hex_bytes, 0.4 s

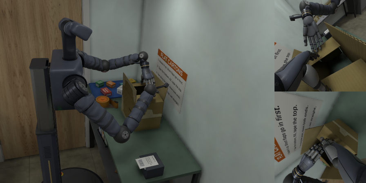R 144 803 1508, -18 -12 98, 29 94 17, 31, tips 55 104 74, 27 143 97, 8 156 98, -18 145 97, -40 123 85. L 128 891 1612, 3 100 -2, -36 3 93, 96, tips 16 15 121, 21 -110 122, 4 -111 123, -12 -111 119, -28 -108 100. Base. Camera 1153, 4 50 87, 100 -8 0

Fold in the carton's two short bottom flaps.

7D088A7E784680486AACB8008008008008008008077F18218008008008008008007E87A79207AE84681A00080181D7F4800800800800800800800800800800800800800800800
